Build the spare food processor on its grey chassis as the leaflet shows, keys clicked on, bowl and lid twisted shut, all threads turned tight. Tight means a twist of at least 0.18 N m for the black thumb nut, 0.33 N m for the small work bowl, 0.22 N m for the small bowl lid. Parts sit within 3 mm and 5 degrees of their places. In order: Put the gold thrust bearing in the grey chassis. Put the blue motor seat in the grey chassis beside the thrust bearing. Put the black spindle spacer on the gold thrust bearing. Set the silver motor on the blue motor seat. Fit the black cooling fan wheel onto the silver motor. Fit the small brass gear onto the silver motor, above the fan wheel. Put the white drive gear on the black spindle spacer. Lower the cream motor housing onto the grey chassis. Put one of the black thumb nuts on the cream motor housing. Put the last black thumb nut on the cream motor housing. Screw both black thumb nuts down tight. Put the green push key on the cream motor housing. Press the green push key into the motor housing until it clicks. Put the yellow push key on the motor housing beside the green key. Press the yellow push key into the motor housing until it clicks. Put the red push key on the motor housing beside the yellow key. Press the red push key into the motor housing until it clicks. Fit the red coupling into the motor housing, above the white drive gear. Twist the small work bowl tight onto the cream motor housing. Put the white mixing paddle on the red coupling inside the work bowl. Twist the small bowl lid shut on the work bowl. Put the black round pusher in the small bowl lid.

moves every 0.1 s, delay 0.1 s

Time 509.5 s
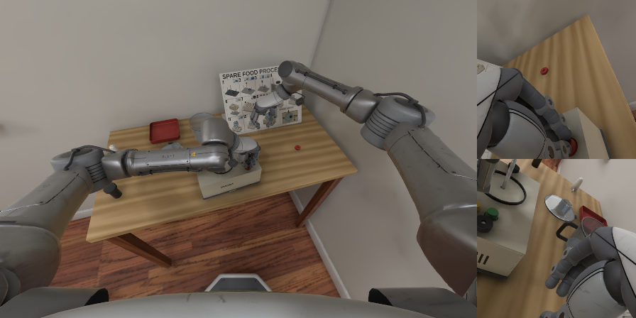C552 R529633398500600500400500498026t515529634i525571635m507571635r489543571e590569323 L511639349501600501415501447000t517458633i525443635m507441635r489455566e404594311 E500552

Lt500495499i499504499m499504498
Lt500494498i499505498r500500499
Lt500493498m500505497
Lt500492498i499506498m500506497r500500498
Lt500494498i499504498m500504497r500500499
L500505498t499501500i500498500m500498499r500501502
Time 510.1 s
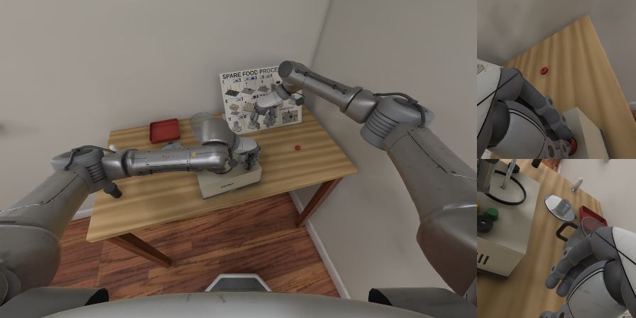C552 R529633398500600500400500498026t515529634i525571635m507571635r489543571e590569323 L511639349500600501415501447000t517457633i526443635m507441636r489455564e404594311 E500552

Lt498508501i500490500m500492499r500501506
L500504499t498511502i500488501m500490500r500501506
Lt498513502i501489500r500500504
Lt497514503i500495500e500499500
L499505498t497515503i500499500
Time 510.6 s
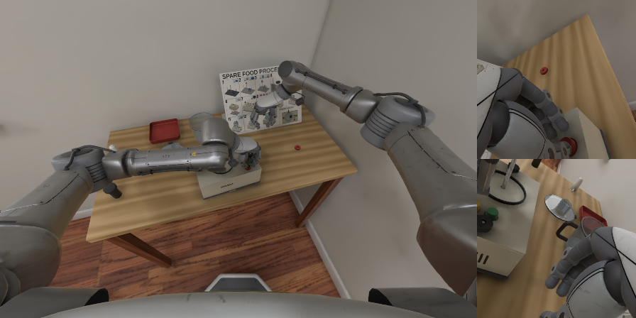C552 R529633398500600500400500498026t515529634i525571635m507571635r489543571e590569323 L511639349500600501415501447014t517460632i526430635m507430635r490456571e404594311 E500552

Lt497516503
Lt497517503
Lt497517502
L499500499t500499500
Lt501493499
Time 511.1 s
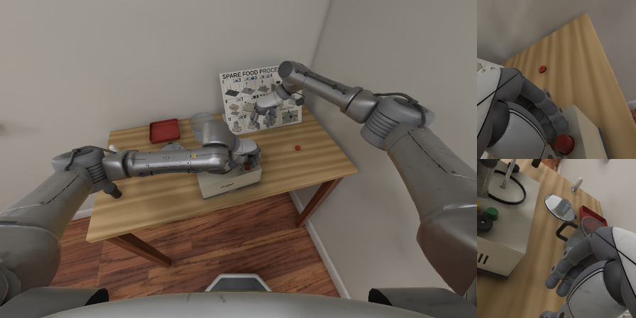C552 R529633397500600500400500498026t515529634i525571635m507571635r489543571e590569323 L511641348500600501415501447031t514477635i526430636m507430635r490456571e404595310 E500552

Lt501491499
Li500503500m500502500
Lt501494500i500506500m500505500
Li500506500
Lt501495500i500506500m500505500
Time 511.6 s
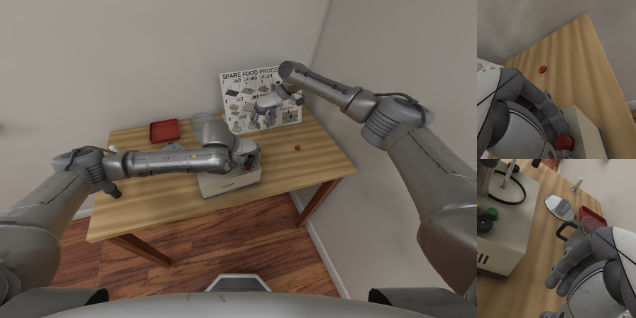C552 R529633398500600500400500498026t515529634i525571635m507571635r489543571e590569323 L511641348500600501415501447016t516466635i526435636m507434635r490456571e404595310 E500552

Lt500499500i500506500m500505500
Li499501500m500505500
Lt500497500i499503499m500501500
Lt501493498i499504498m500501499r500500499
Lr500500497
L499498499
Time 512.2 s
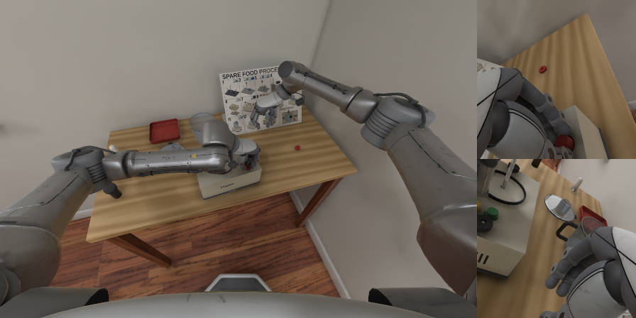C552 R529633397500600500400500498026t515529634i525571635m507571635r489543571e590569323 L511641348500600501415501447012t516465635i526437636m507437636r490456570e404595310 E500552

L500497499r500500497
L500496499t500495499i499505499m500502499r500499497
L500495499
hold
hold
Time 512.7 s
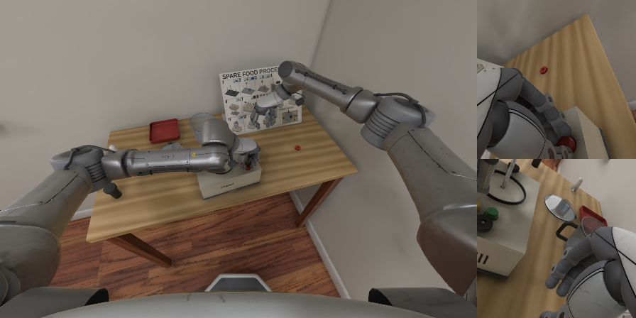C552 R529633398500600500400500498026t515529634i525571635m507571635r489543571e590569323 L511640349500600501415501447008t516463634i526440636m507439635r490455566e404594311 E500552

Lt500496499m500501500
Lt500497499
Lt500497499
Lt499497499
Lt500498500i500501500
Lt500500501i500501500
Lt500501500i500499500m500499500
hold
Lt500502500i500498500m500498500
Lt500502500i500498500m500498500
Lt499506500i500494500m500494500
Lt499509499i500488499m500491500r500501503
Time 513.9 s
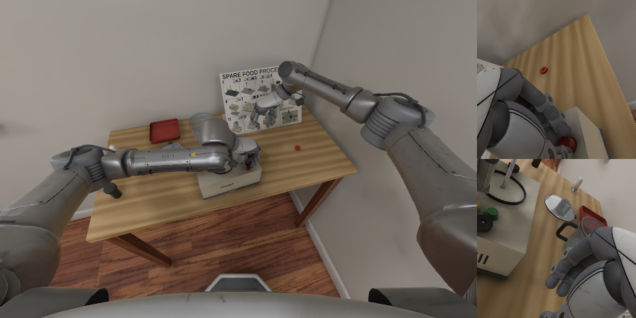C552 R529633398500600500400500498026t515529634i525571635m507571635r489543571e590569323 L511640349500600501415501447013t516466634i526436636m507436635r490455566e404594311 E500552

Lt499506500r500501504
Lt500502500i500495500r500501504
Li500500501r500500503
hold
L500494498
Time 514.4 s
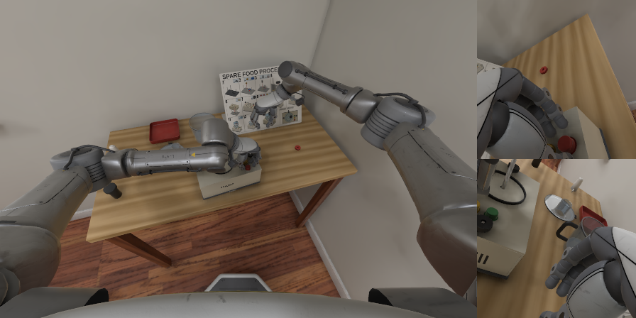C552 R529633398500600500400500498026t515529634i525571635m507571635r489543571e590569323 L511640349500600501415501447027t515471634i526428636m507429635r490456571e404594311 E500552

L500486499
L500481499
L500480499
L500485499
L500493499
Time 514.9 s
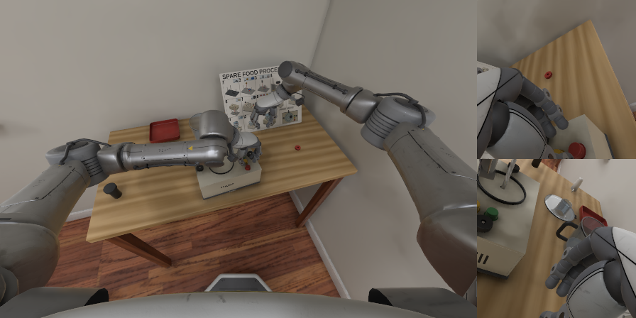C552 R529633398500600500400500498026t515529634i525571635m507571635r489543571e590569323 L511632348500600501415501447026t515471634i526428636m507428635r490456571e404590313 E500552

L500498499
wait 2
Rt500499500i500502501
Rt498491502i499512503m499493496
Rt496477502i497526502m498478475
Rt495469500i495533499m499476457
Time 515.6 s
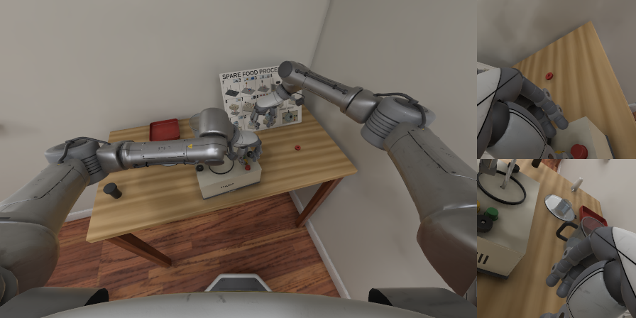C552 R529633397500600500400500498037t513520636i524585638m506560627r489543571e590569323 L511631348500600501415501447026t515471634i526428636m507428635r490456571e404589313 E500552

Rt496471497i493527496m500486456
Rt497482497i494515497m501498472
Rt499491498
Rm501501496
hold
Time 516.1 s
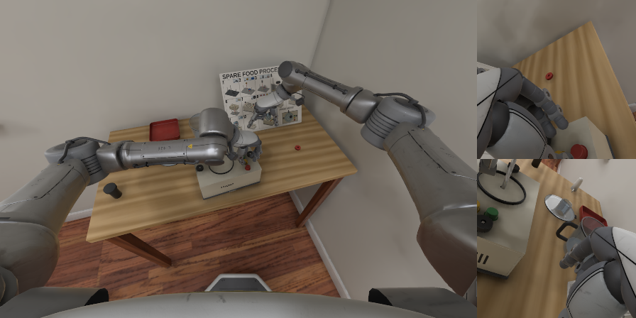C552 R529633397500600500400500498073t509490633i517612634m506547581r489543571e590569323 L511631348500600501415501447026t515471634i526428636m507428635r490456571e404589313 E500552

R504501498499503501500t501504501i500493501m500500499 L495493502500498500500
R513504498498507501500t501508501i499489501 L488484507500494500500
R522506497496511502500t502510500i500489500 L480474513500490500500
R527509497495515503500t502510500i500491500 L475466518500487500500
R531510497495517504500t502510499i500491497 L472462520500485501500
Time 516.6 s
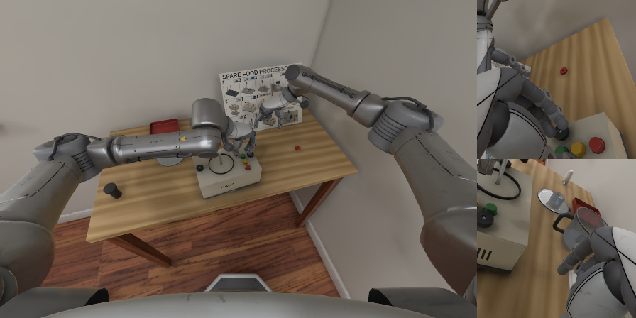C552 R537636397497600495401497514056t510501634i516599635m506547580r489543571e597571319 L503621354501600501423501436026t515471634i526428636m507428635r490456571e399584313 E500552

R532511497494517504500t502510496i500490494e519506489 L471461520500484501500
R532511497494517504500t502510493i500490491 L471460521500484500500
R531510497494517504500t502510491i500490491 L470461521500485500500e489472503
R531511496495517504500t502509492i500490494 L470461521500485501500
R531511496495517504500t502510495i500496497 L471461520500485501500
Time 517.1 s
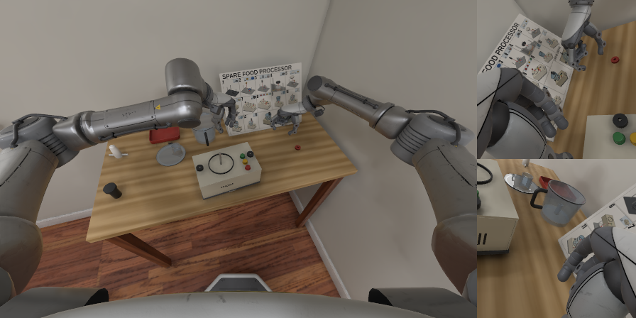C552 R554642396486598487411493545030t514518624i516581624m506547580r489543571e609574312 L487601366500600501445501417026t515471634i526428636m507428635r490456571e391570314 E500552

R532511496494517503500i500497500 L474465517500486500500
R532510497494517503500t499498503i500497499 L479471514500489500500
R531510497494517504500t499504503i502489497m500500498r500501498e511504491 L486481510500493501500
R531511497494517504500t499496499i500499500m500499500r500500501e510503491 L493492504
R531511497495517503500t500500497m500500501r500500501e510504490 L498497500
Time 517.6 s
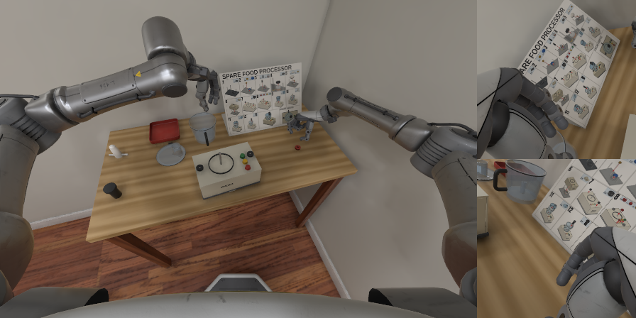C552 R570648394474595482430495572020t515523625i518572622m507547579r489544570e618576305 L478588373500600500460500408026t515471634i526428636m507428635r490456571e389562314 E500552

R530512496495516503500t500499498e508506491 L500499498500500500500
R528512496495515503500t501503499e505506493 L500499498
R521513496496512502500t501509498i501492498m500500498r500500499
R512509498498507501500t500502500i500501500m501500500r499500500
R505504498499503500500i500502500m500500501r500500501
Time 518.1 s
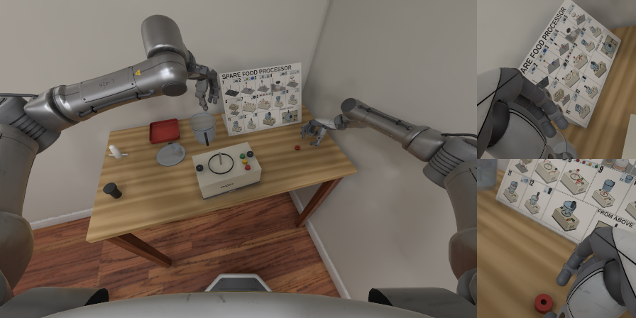C552 R583655393465592481450498586017t516527621i518573622m507547579r489543571e622579300 L478588373500600500460500408026t515471634i526428636m507428635r490456571e389562315 E500552

R500500499500501500500i499504501m500500501r500500501
hold
R499498498
R495502500
R488509503
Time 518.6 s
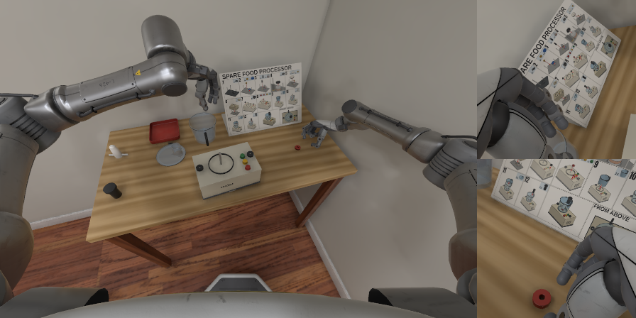C552 R583656393464592482450498587022t515524622i517577623m507547580r489543572e622579300 L478588373500600500460500408026t515471634i526428636m507428635r490456571e389562315 E500552

R483515505
R481519506
R484518505
R491516502
R497514499
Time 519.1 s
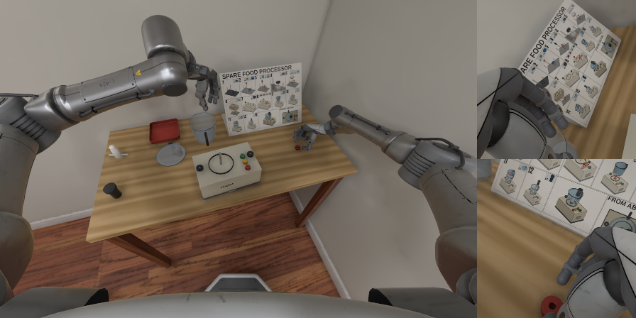C552 R576666396464591481450498587022t515524622i517577623m507547580r489543572e613586304 L478588373500600500460500408026t515471634i526428636m507428635r490456571e389562314 E500552

R499513498
R499509499
hold
R499501498
hold
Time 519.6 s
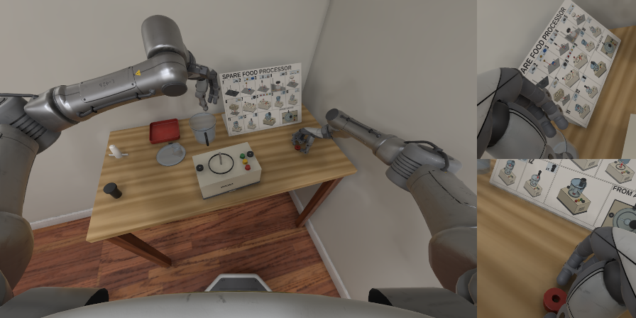C552 R575670397465592482450498587022t515524622i517577623m507547580r489543572e609589306 L478588373500600500460500408026t515471634i526428636m507428635r490456571e389562315 E500552

Rt500501501
R499499498t500504501i500497500
R499497498t501505500i501495500
R499496498t501505500
Rt501505500i501495500
Rt500504500i500495500
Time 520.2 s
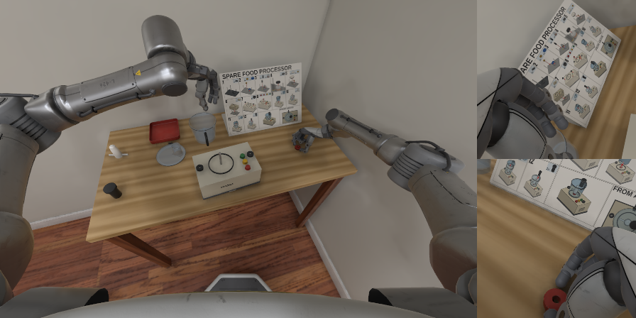C552 R575669397465592482450498587015t516529622i518572623m507547580r489543572e610588305 L478588373500600500460500408026t515471634i526428636m507428635r490456571e389562314 E500552

Rt501504500i500495500
Rt500501500i500499500
Rt500504499i501497498m500500498r500500498
Rt500505499i501495498m500500496r500500497
Rt501506499i501494498r500500497
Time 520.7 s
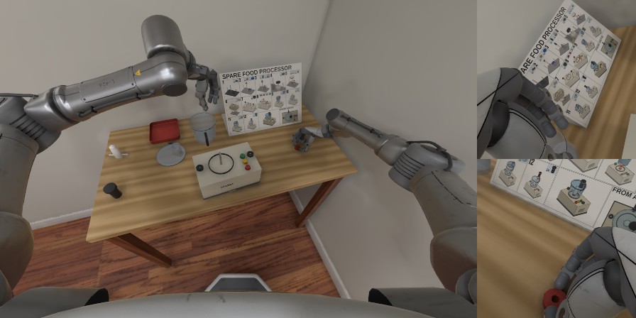C552 R575669397464592482450498587011t517531622i518569623m507547579r489544571e610588305 L478588373500600500460500408026t515471634i526428636m507428635r490456571e389562314 E500552

Rt500505499i500495499m500500497r500500497
Rt500505499m500500497r500500497
Rt500505499m500500497r500500497
Rm500500497r500500497
Rt500505498m500500497r500501497
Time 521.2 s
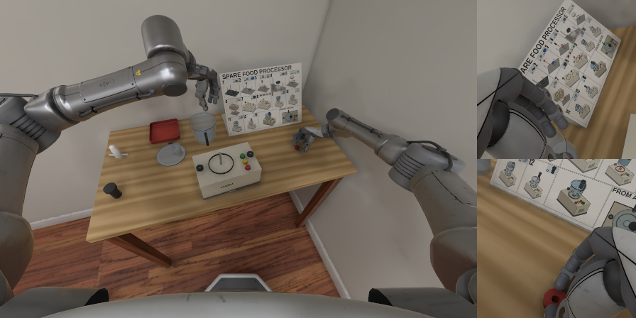C552 R575669397464592482450498587009t517532622i518569624m507547574r489544566e611588305 L478588373500600500460500408026t515471634i526428636m507428635r490456571e389562315 E500552

Rt500505498m500501498
hold
hold
hold
R499498498
R499497498
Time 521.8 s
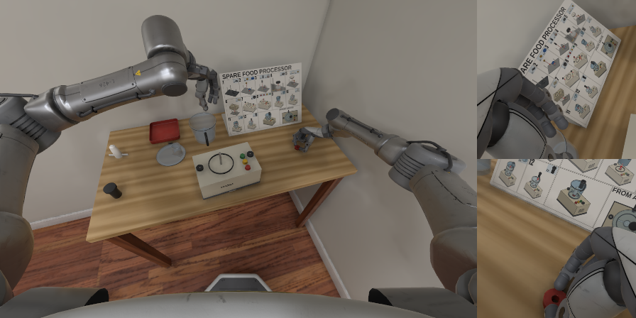C552 R575669397464592482450498587010t517533622i518569624m507548571r489545563e611588305 L478588373500600500460500408026t515471634i526428636m507428635r490456571e389562315 E500552

R500496498
R500495498t500505499i501494498m500500499r500501499
R500494498
R499491499t500504499i501496498m500500498r500501498
R499490499t500503499i501497499m500500501r500500501
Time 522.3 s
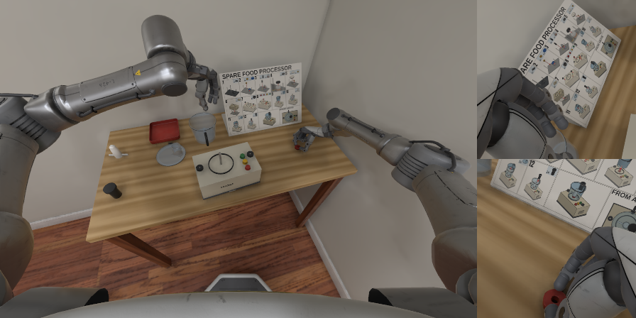C552 R575667396465592482450498587009t517533622i518568624m507548570r489545562e612587304 L478588373500600500460500408026t515471634i526428636m507428635r490456571e389562314 E500552

R499493498t499503499e498495504
Rt499503499m500500503r500499502
Rt500503499r500499502
hold
hold
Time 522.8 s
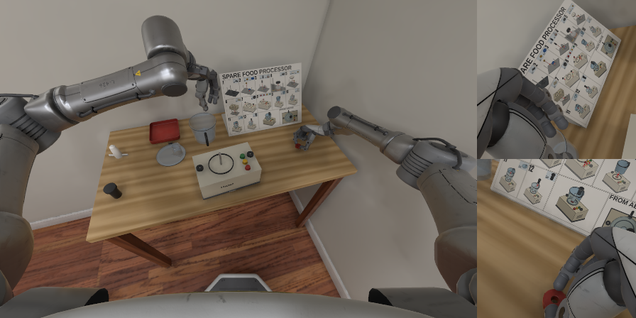C552 R575666396464592482450498587009t517533622i519568624m507548573r489544565e613585304 L478588373500600500460500408026t515471634i526428636m507428635r490456571e389562314 E500552

hold
R498498498
hold
hold
R499498499
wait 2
R499497498
R498496497
